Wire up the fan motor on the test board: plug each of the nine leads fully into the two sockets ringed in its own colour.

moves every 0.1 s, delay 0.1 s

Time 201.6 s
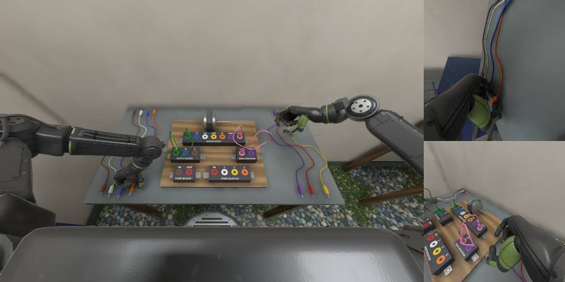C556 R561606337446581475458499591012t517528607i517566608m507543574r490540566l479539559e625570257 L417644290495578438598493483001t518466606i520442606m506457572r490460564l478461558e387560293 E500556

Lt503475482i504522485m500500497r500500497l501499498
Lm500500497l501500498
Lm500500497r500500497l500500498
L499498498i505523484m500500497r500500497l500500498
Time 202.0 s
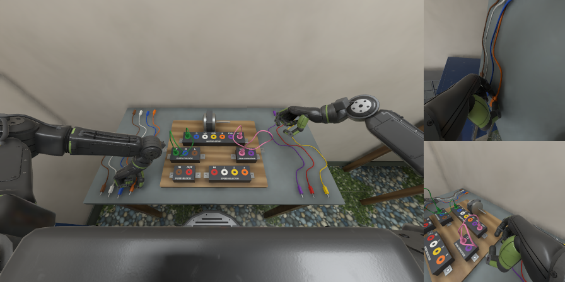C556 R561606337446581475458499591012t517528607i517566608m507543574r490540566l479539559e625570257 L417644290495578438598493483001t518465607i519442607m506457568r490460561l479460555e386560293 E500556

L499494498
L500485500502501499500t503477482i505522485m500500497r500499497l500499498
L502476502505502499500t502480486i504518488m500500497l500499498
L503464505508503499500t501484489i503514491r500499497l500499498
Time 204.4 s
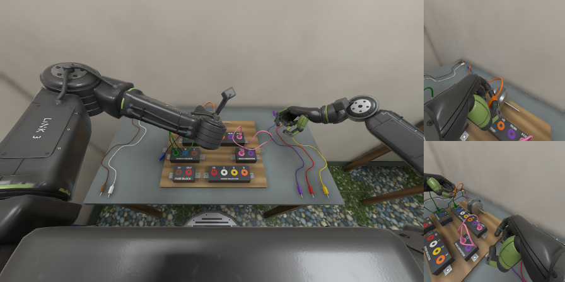C556 R560606337446581475458499591012t517528607i517566608m507543574r490540566l479539559e624569256 L499602346544572553576501435000t519463605i519442607m506455562r490456556l478458551e425546315 E500556

L519542502511505491500e504562488
L510537501508503494500e501547487
L504528500504502497500e499533489
L500518499502501499500e498522491
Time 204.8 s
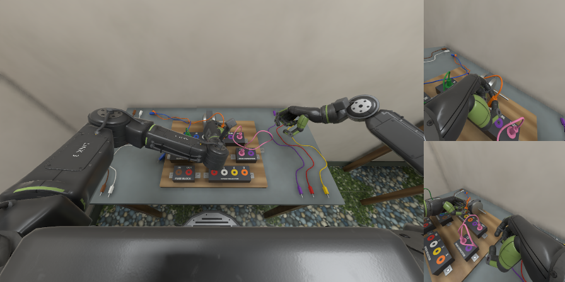C556 R560606337446581475458499591012t517528607i517566608m507543574r490540566l479539559e625569256 L508619348555559559572501431000t519463605i519442607m506455562r490456556l478458551e428573311 E500556

L498510499t501481488i504520485r500500499e498514494
L498504500t501485492i504516489m500500499r500499498l500500499
Lt500490495i502513492
L498499499t500491496i502511493r500500499
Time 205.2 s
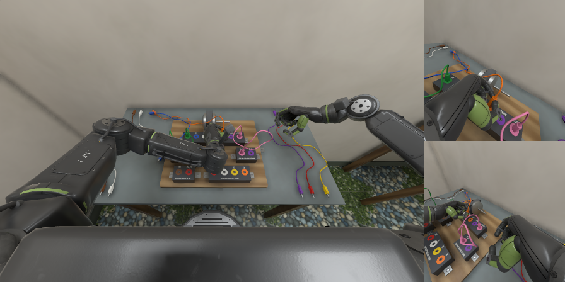C556 R560606337446581475458499591012t517528607i517566608m507543574r490540566l479539559e625569256 L508623348556558559572502430000t519464605i518442607m506455562r490456555l478458550e427579309 E500556

Lr500501500
hold
hold
hold
Lt501490495m500500501r500500501l501500501
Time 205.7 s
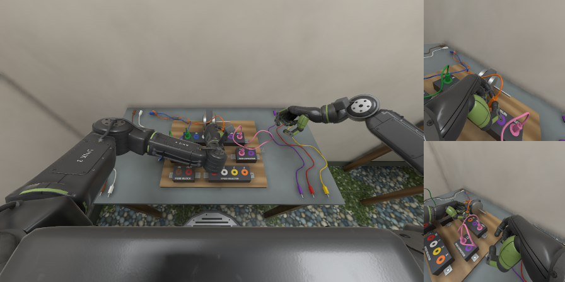C556 R560606337446581475458499591012t517528607i517566608m507543574r490540566l479539559e625569256 L508623348556558559572502430001t518465606i518443607m506455561r490457555l478458550e427579309 E500556

L498499499
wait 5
Lm499503506
Lm500500510
Lm500500509
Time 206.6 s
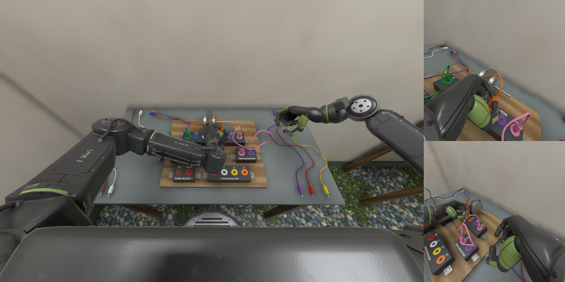C556 R560606337446581475458499591012t517528607i517566608m507543574r490540566l479539559e625569256 L508623348556558559572502430000t518465606i518443607m506456563r490457556l478458550e427579308 E500556

Lm500500508
Lm500502506
Lm500502505
Lm500502505
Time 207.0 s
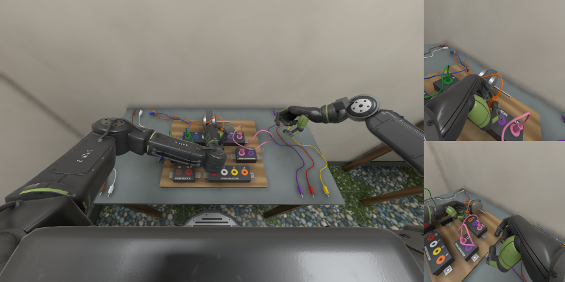C556 R560606337446581475458499591012t517528607i517566608m507543574r490540566l479539559e625569256 L508623348556558559572502430000t518465606i519443607m506457575r490457556l478458550e427579308 E500556

Lm500502505
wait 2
Lm500504504
hold
Lm500503504
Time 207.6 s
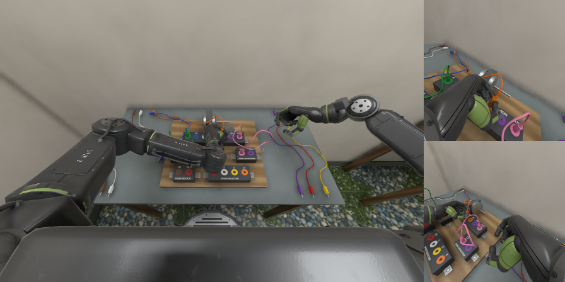C556 R560606337446581475458499591012t517528607i517566608m507543574r490540566l479539559e625569256 L508623348556558559572502430000t518465606i519443607m506462583r490457556l478458550e427579308 E500556

Lm499502505
Lm499502505
Lm499502505
hold
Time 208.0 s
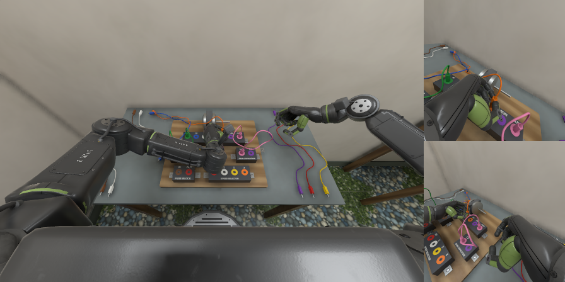C556 R560606337446581475458499591012t517528607i517566608m507543574r490540566l479539559e625569256 L508623348556558559572502430000t519465606i519443607m505466588r490457556l478458550e427579308 E500556

hold
hold
hold
hold
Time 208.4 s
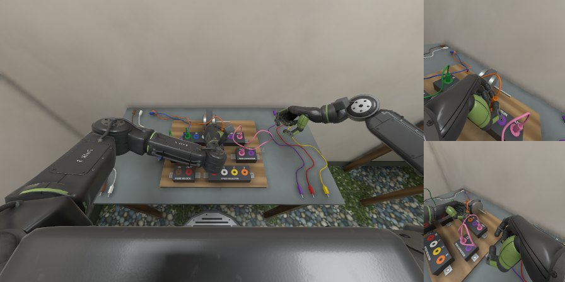C556 R560606337446581475458499591012t517528607i517566608m507543574r490540566l479539559e625569256 L508623348556558559572502430000t519465607i519443607m505467590r490457556l478458550e427579308 E500556

hold
L499500499502500500500
L499503499506500500500e501513494
L499505499510500500500e500520490
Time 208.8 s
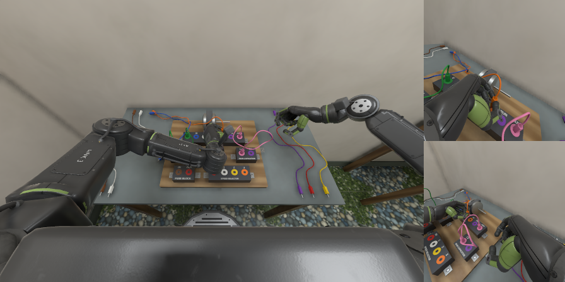C556 R560606337446581475458499591012t517528607i517566608m507543574r490540566l479539559e625569256 L508623348556557560572504430000t520465607i519443607m505467590r490457556l478458550e427579308 E500556

L499505500512500500500e500521489
L499505499511501500500e501519489
L499505499507501500500e500515490
L499504499503500500500e500511493
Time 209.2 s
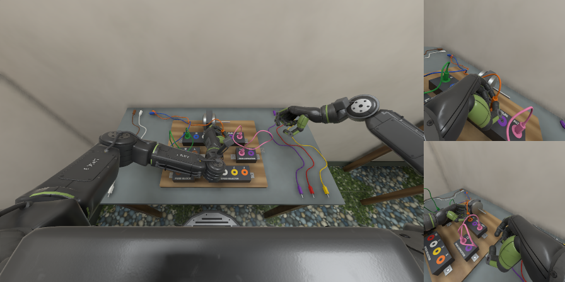C556 R560606337446581475458499591012t517528607i517566608m507543574r490540566l479539559e625569256 L508626348556547568571515431000t520465607i519443607m505467590r490457556l478458550e427588304 E500556

L499502499e500509494
L499502499e499508494
L499502500e499507495
L499502499e499507495
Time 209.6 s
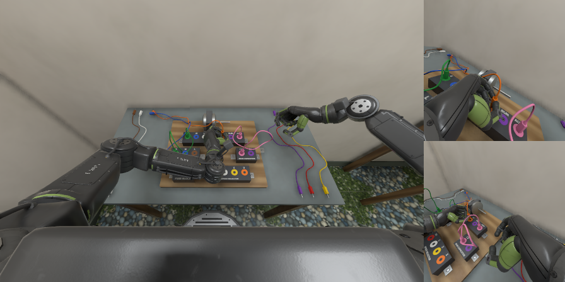C556 R560606337446581475458499591012t517528607i517566608m507543574r490540566l479539559e625569256 L508628349556547569571516431000t520465607i519443607m505467590r490457556l478458550e426592301 E500556

L499501499e499507495
L499501499499500501500e499506495
Le500504497
L499499499501500499500m501498508e501499501
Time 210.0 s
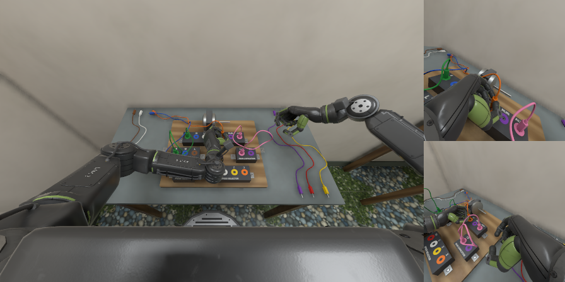C556 R560606337446581475458499591012t517528607i517566608m507543574r490540566l479539559e625569257 L508628349555548568571516431000t520465607i519443607m505467590r490457556l478458550e426595299 E500556

Lm501497509
Lm501495510
Lm499494510
Lm499495509
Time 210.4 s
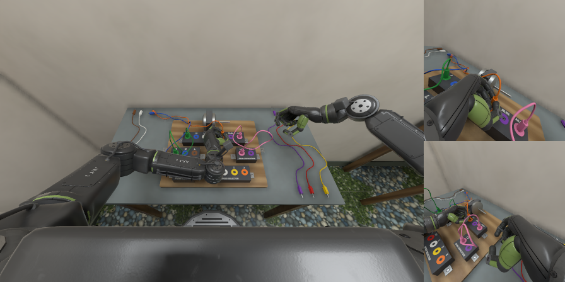C556 R560606337446581475458499591012t517528607i517566608m507543574r490540566l479539559e625569257 L508628349556547569571516431000t520465607i519443607m507465596r490457556l478458550e426595299 E500556

Lm498496509
L499500500499500500500
L500502500497500502500e502503498
L501504500496500503500e503506496
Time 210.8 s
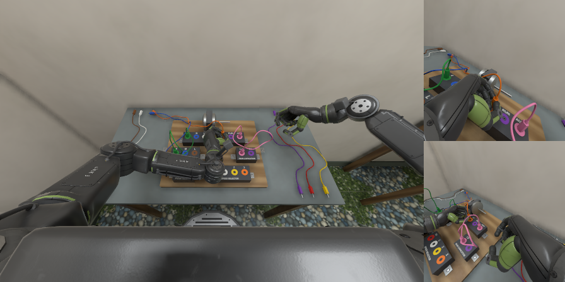C556 R560606337446581475458499591012t517528607i517566608m507543574r490540566l479539559e625569257 L507628349555548568571516431000t521466608i519444607m505465599r490457556l478458550e426595299 E500556

L501505500496500503500m501501495e503507496
L500505500497500503500m503502492e502506496
Lm503503491
L500503499m502502496
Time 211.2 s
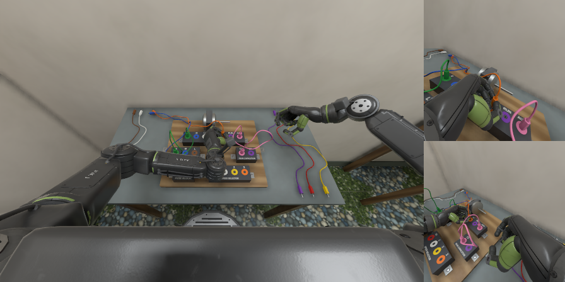C556 R561606337446581475458499591012t517528607i517566608m507543574r490540566l479539559e625569257 L508629349553554566570516431000t521466607i519444607m507466593r490457556l478458550e426597298 E500556

Lm499500502
Lm498499504
L499502499
L498500501e499503497
L497498502e498504496
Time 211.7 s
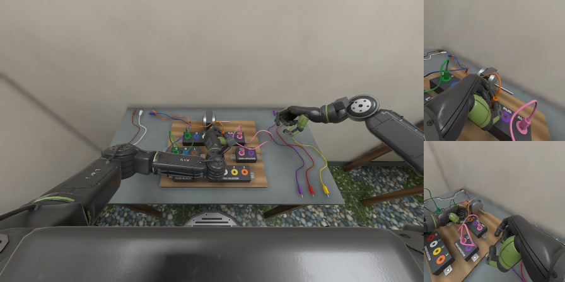C556 R560606337446581475458499591012t517528607i517566608m507543574r490540566l479539559e625569257 L508629349553554566570516431000t521466607i519444607m506467594r490457556l478458550e426597298 E500556

hold
Lm500498503
Lm499498504
Lm499497505
hold
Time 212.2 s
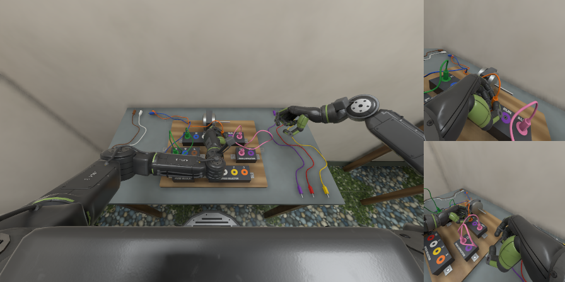C556 R560606337446581475458499591012t517528607i517566608m507543574r490540566l479539559e625569257 L507629349553554565570515430000t520466607i519444607m505466596r490457556l478458550e425598297 E500556

hold
L500498498m501498502
L502498496e504506495
Le503506495
Lm500501498
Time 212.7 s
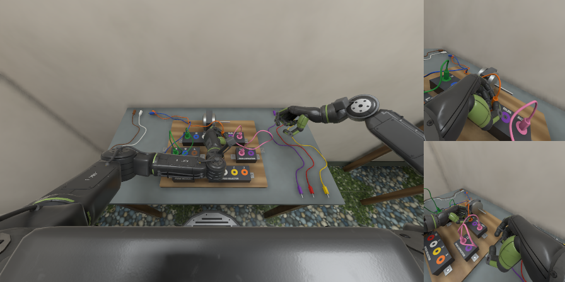C556 R560606337446581475458499591012t517528607i517566608m507543574r490540566l479539559e625569256 L508629349553554566570515431000t520466607i519444607m506465597r490457556l478458550e426599295 E500556

Lm499502497
Lm498503497
Lm498503497
Lm499503499
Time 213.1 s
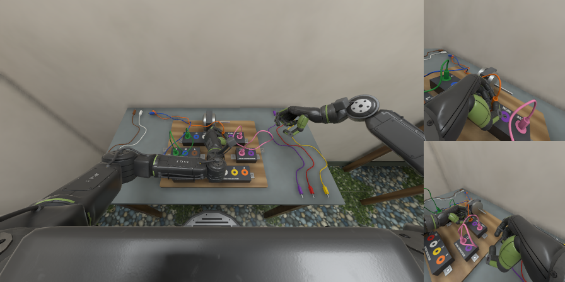C556 R560606337446581475458499591012t517528607i517566608m507543574r490540566l479539559e625569256 L508629348553554566570515431000t520466607i519443607m505466595r490457556l478458550e426600295 E500556

Lt499491495i501508495m500502500
Lt500497499i501503499m501500500
Lt500501500i500499500m500499500
Lt500503500i500497500
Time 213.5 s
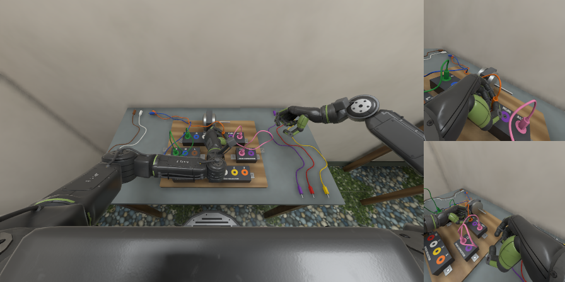C556 R561606337446581475458499591012t517528607i517566608m507543574r490540566l479539559e625569256 L508629348553554566570515431000t520466607i519444607m505467595r490457556l478458550e426600295 E500556

L500499499t500504500i499496500
hold
Lt499501499i499497500m500499495r500502502l500502502
Li500497500m501495486r500503504l500501503
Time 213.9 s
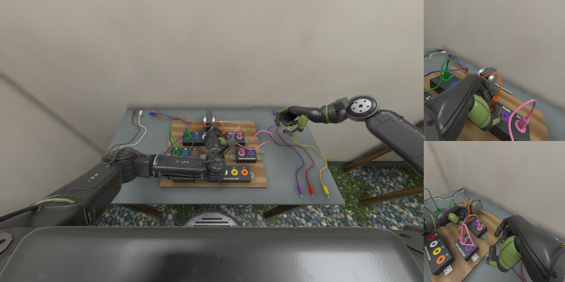C556 R561606337446581475458499591012t517528607i517566608m507543574r490540566l479539559e625569256 L508629348553554565570515431003t520470608i518440607m505466595r490457556l478458550e426600295 E500556

Li500498500m501494486l500501503
L499498499499499500500m501496493r500500502l500500503
L498496500496499500500m500499499r500500502e500504496
L498493501491499500500t499500500l500500502e500505495
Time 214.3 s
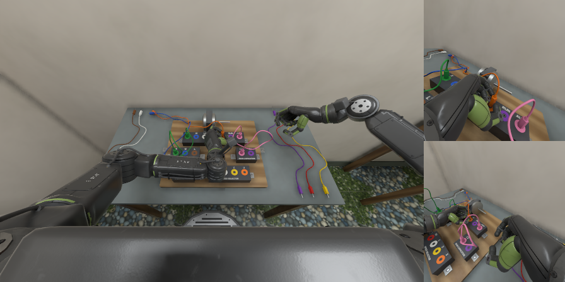C556 R560606337446581475458499591012t517528607i517566608m507543574r490540566l479539559e625569257 L508629348553554565571515431007t519470607i518437607m506461580r490460560l478459554e426600295 E500556

L497490501487499500500m500499499r500501503l500500502e501501500
L498490500488499500500m500497496r500501503e502497504
L499492500491499500500m500498497r500500502l500500502e502495505
L499495500495499500500r500500503l501502503
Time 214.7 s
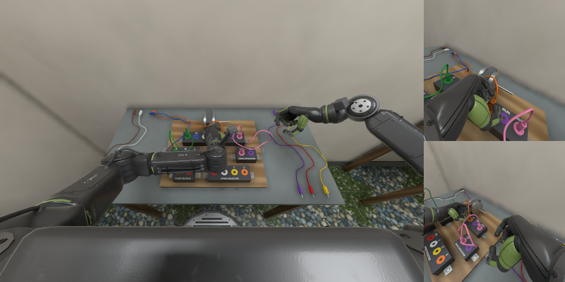C556 R560606337446581475458499591012t517528607i517566608m507543574r490540566l479539559e625569257 L508626348552564556572503430007t518470606i518437607m506460579r490460563l478459556e426600295 E500556

L499498499498500500500m500499499
Ll501501501
Ll500500501
Lt499495500i500504501m500498498
hold
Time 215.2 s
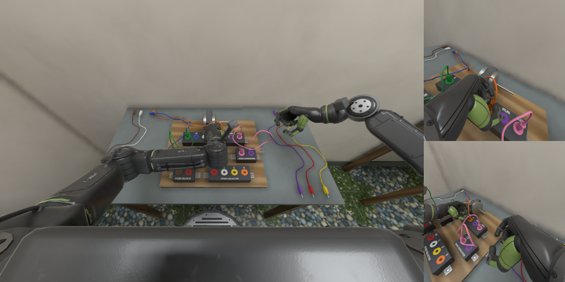C556 R560606337446581475458499591012t517528607i517566608m507543574r490540566l479539559e625569256 L508625348551567554572500431008t518470606i518437607m506458576r490460566l479461559e427599295 E500556

Li500505500
Lt500498500i500505500
Li500505500
Lt501498500i501505500
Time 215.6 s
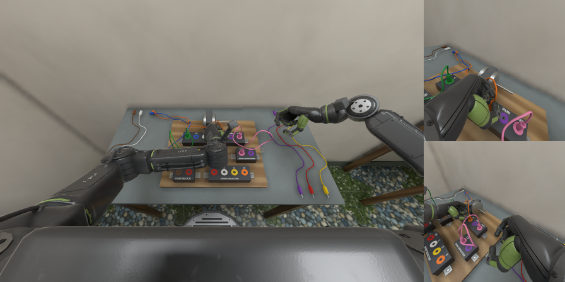C556 R560606337446581475458499591012t517528607i517566608m507543574r490540566l479539559e625569256 L508625348551567554572500431001t517465607i518442608m506456574r490460566l478461560e427599295 E500556

Lt500498500i501506500
Lt500497500i501505499
Lt500497500i501505499
Lt500495497i501506496m500500499l501500499
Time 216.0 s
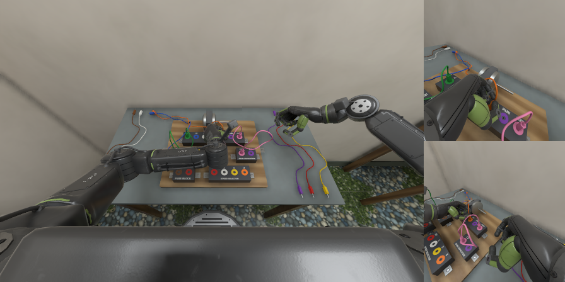C556 R560606337446581475458499591012t517528607i517566608m507543574r490540566l479539559e625569256 L508625348551567554572500431000t518464607i519447609m506456574r490460566l478461560e427599295 E500556

Lt502484490i503516489m500500497r500499498l501500498
Lt503475482i505523480r500500497l501500497
Lt504475481i506523479m500500497
Lt504475482i505522481m500500497r500500497l500500497
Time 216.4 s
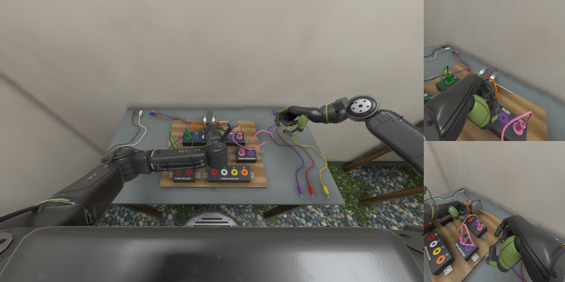C556 R560606337446581475458499591012t517528607i517566608m507543574r490540566l479539559e625569257 L508625348551567554572500431000t517462606i520450608m506456572r490460564l479461558e427599295 E500556

Lt504474481i505523480m500500497r500500497
L499500499t504476483i505521482m500500497r500500497l500500498
L499502499t504477484i505520483m500500497r500500497l500499498
L499504499t504476483i505521482m500500497l500499498
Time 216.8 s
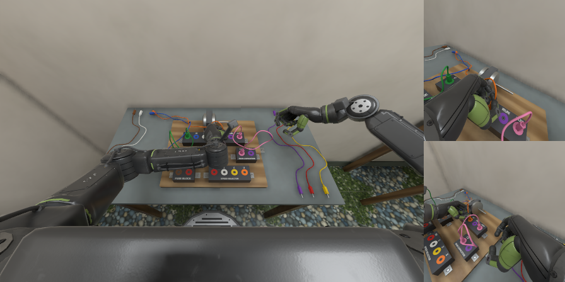C556 R560606337446581475458499591012t517528607i517566608m507543574r490540566l479539559e625569257 L508625348551567554572500431000t518462606i520450608m506456568r491460561l479461555e427599296 E500556

L499506499m500500497r500499498l500499498
L498507499t504475482i505522481l500499498
L498509499m500499498
L498511499t504475481i505522480r499499499l500499499
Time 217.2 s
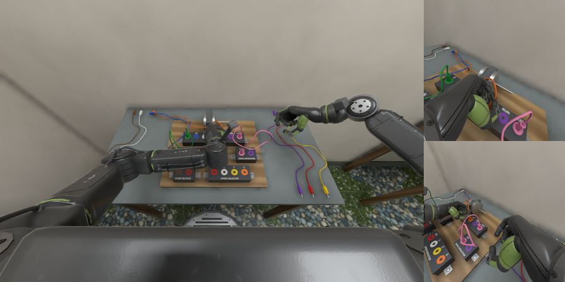C556 R560606337446581475458499591012t517528607i517566608m507543574r490540566l479539559e625569257 L508626349552566554572500431000t518462606i520450607m506456565r491460558l479459552e427600295 E500556

L499512498t504474481i505523480
L499511499t504474480m500500499r499499499
L498513499r500499499l500500499
L498515499t504475482i505522481
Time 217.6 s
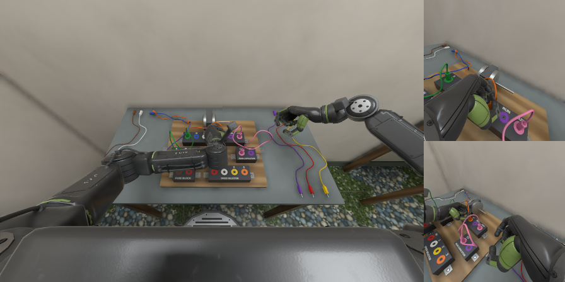C556 R560606337446581475458499591012t517528607i517566608m507543574r490540566l479539559e625569257 L508627349552566554572501431000t518462606i520450607m506455563r490459557l478458552e427600295 E500556

L498517499t503477485i504520484r500499499
L498520499t503480487i504518486m500500501r500499500l501500501
L499500501499500500500t502482490i503516489r500500501
L498500500t502485493i503513492m500500502r500500502l501501502
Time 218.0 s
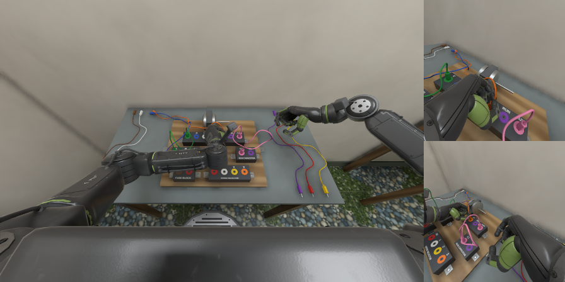C556 R560606337446581476458499591012t517528607i517566608m507543574r490540566l479539559e625569258 L508627350552565555572501431000t518462605i520450606m506455563r490458556l478458551e427601295 E500556

L499501500t502486493i503512492m500500502
L499501499500500500500t502487493m500501503r500500502l500501502
Lt501490495i502509494r500501502
Lt501493497i501506497m500500503r500501502l500500502
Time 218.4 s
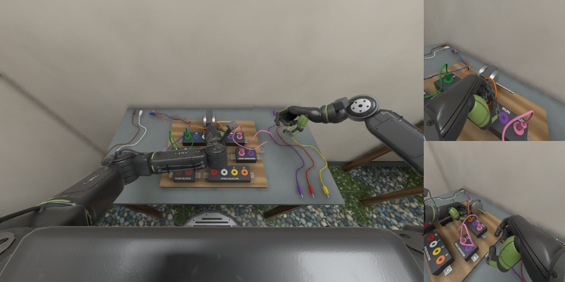C556 R560606337446581475458499591012t517528607i517566608m507543574r490540566l479539559e625569257 L508627349552566554572500431000t517462606i519450607m506456565r490458558l479459553e427601294 E500556

L499499499t501495498i501505498m500500503r500501502
Lm500500503r500500502l501501502
hold
hold
Lt501494497i501505496m500500501r500500501l500500501
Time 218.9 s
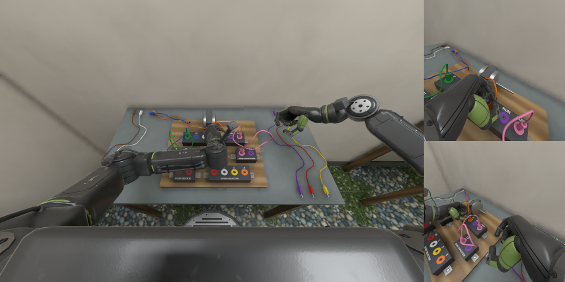C556 R560606337446581475458499591012t517528607i517566608m507543574r490540566l479539559e625569257 L508627349552566554572500431000t517463607i520450608m506456570r490459562l479460556e427601294 E500556

Lt501497498i500501498m500500502r500501501l500500501
Lt500503499i498492499m500500503r500500502l500500502
Lt500509500i498486500m500500504r500501503l500501502
Lt500510502i498486500m500500502r500500502l500500502
Lm500500502r500500502l500500502
Lt500503500i499497500r500500501
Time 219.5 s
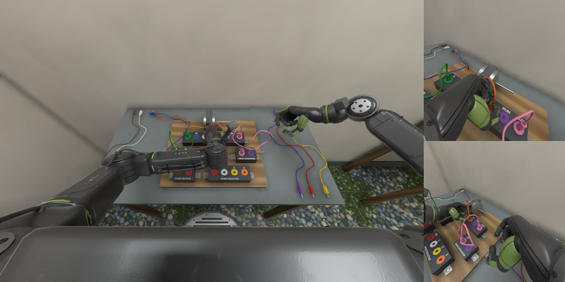C556 R560606337446581475458499591012t517528607i517566608m507543574r490540566l479539559e625569256 L508627349552566554572500431008t517470607i518437607m506457574r490460565l479461558e427601294 E500556

Lt500500499i500499500
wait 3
L499498499
L498496498499500500500
L495489495
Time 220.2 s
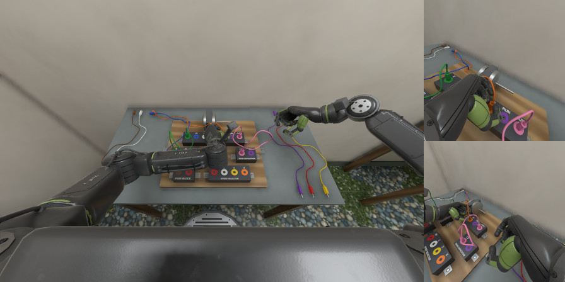C556 R560606337446581475458499591012t517528607i517566608m507543574r490540566l479539559e625569256 L508627349552566554572500431012t518472607i518434607m506457575r490460566l478461560e427601294 E500556

L493481493
L490472493500502501500
L485465493499506501500i499500501e482484508
L476463494498510502500e467477508
